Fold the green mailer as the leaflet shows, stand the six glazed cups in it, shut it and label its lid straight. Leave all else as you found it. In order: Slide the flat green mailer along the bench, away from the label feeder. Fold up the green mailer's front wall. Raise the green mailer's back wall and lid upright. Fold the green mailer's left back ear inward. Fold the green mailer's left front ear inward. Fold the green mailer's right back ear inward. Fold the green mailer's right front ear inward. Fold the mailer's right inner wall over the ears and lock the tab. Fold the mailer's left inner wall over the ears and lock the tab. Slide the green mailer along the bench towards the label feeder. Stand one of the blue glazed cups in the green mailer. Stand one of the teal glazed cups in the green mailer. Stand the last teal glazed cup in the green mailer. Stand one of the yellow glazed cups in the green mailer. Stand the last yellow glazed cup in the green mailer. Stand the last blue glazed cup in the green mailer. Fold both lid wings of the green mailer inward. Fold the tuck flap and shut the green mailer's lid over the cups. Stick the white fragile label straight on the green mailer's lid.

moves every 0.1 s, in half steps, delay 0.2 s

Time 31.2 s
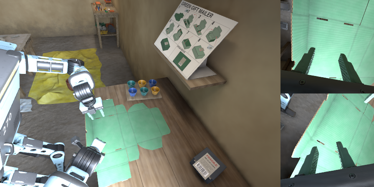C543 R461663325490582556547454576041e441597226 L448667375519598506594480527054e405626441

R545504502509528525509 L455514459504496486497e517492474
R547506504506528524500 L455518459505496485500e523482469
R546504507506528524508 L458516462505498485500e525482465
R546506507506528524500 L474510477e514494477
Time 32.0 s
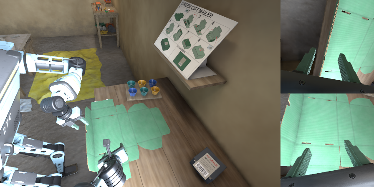C543 R481664326488570570586472543076e444602230 L432670362536593512588462529051e411621432

R549508507506530524509
R548506505506530524500
R548506505506528524508
R546508507506526524500
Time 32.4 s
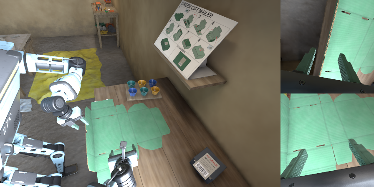C543 R492666327491565575597488522094e447604234 L432670362536593512588463529051e411621432

R546510510507528523505
R543516512507528523500
R543518515509526525503
R540524518511524525500
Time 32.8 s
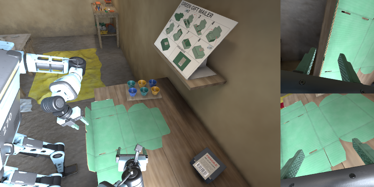C543 R502667329496560580600506501107e449608239 L432670362535593512588463529051e411621432

R536530522514524525500
R533534524517524525500
R531536526519524524500
R530538527519524524500
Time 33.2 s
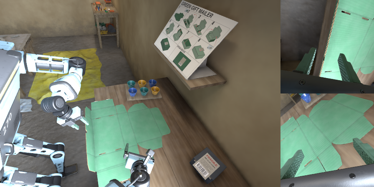C543 R511672333500553585596525484110e452614246 L432670362535593512588463529051e411621432

R527536527517522522500e502538544
R518522517509514513500e503520530
hold
hold
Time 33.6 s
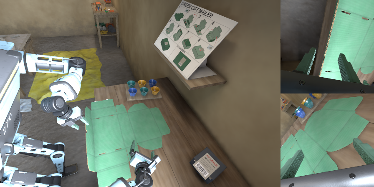C543 R516679338506543590587542474110e453624255 L432670362535593512588463529051e411621432

hold
hold
hold
R501500501
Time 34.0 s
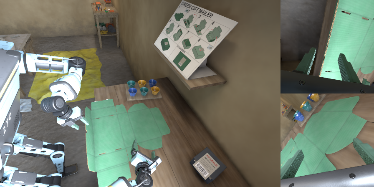C543 R518681339508541591584546472110e453625256 L432670362535593512588463529051e411620432

R501498501
hold
hold
hold
L507524502500500497492
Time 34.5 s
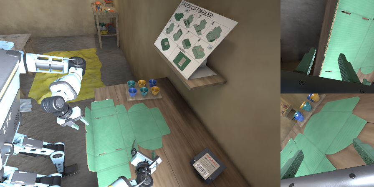C543 R518681339508541591584546472110e453625256 L432670362535593512588463529051e411620432

L515546502502500496484
L518556502502500496500
L518552502502500496478
L513534502
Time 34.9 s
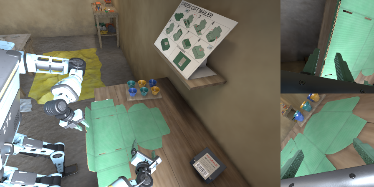C543 R518681339508541591584546472110e453625256 L434676362537592513587461529035e410623432

L506516500
hold
hold
L500498500500500500488
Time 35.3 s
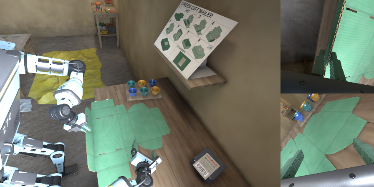C543 R518681339508541591584546472110e453625256 L436683363538591513587459528013e409626432

hold
L500500500
hold
L499500501
L490500504500502500500
L481500506
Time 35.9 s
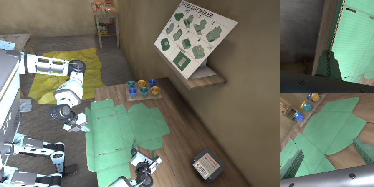C543 R518681339508541591584546472110e453625256 L436683363539591513587459529003e409626432

L477500507500502500500
L477498507497502500500
L485488508493502498500
L494476508486502496500
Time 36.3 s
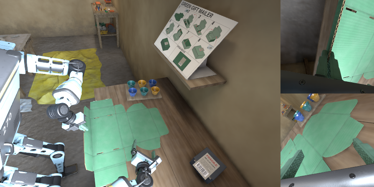C543 R518681339508541591584546472110e453625256 L433683364539591512587459527003e408626434

L497468508482500495500
R500502506 L498468507482500495500
R502508538 L498480504489500497500
R505516568 L501496501
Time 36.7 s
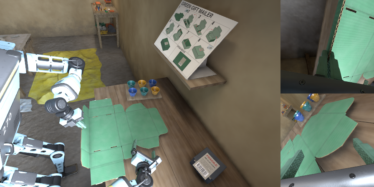C543 R518681339508541591584546472110e453625256 L431678365541591504587460530003e405625440

R504514564 L503514497506500500500
R501506540 L502526493514500504500
R497500532 L501530489515500505500
R494500541 L501528489515500505500
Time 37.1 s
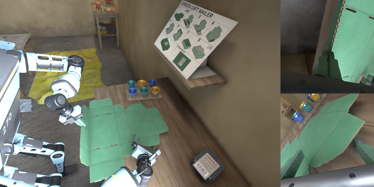C543 R519683350508541591584546472110e454627265 L431677366542591502586459531003e404625442

R488502556 L502516493511502503500
R484502560
R488502540 L500500500
L500500500500504500531
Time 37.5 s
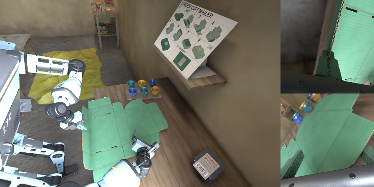C543 R518684358508541591584546472110e455628271 L431682364539591512587459528003e408627434

hold
hold
hold
hold
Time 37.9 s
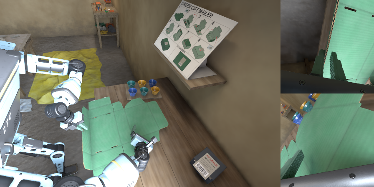C543 R516684364508541591584546472110e455629274 L431682364539591512587459527021e408627434

hold
L500502500500500503532
L504508502498500507500
L512514505496500514540
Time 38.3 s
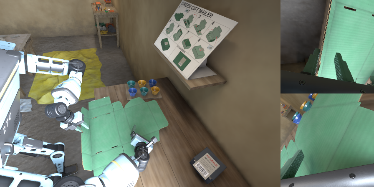C543 R516684364508541591584546472110e455629274 L431682364539591512587459527034e408626434

L519518507493500522540
L524520506491500529540
L525522507490500533529
L525524507490500533500
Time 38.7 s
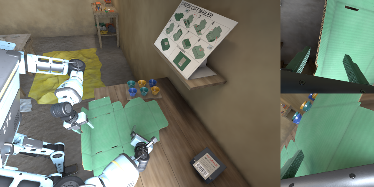C543 R516684363508541591584546472110e455629274 L433685365532594510590466527074e407627436

L525524507490500531500
L522522507489500526500
L514520504492500518500
L507520502497500508500
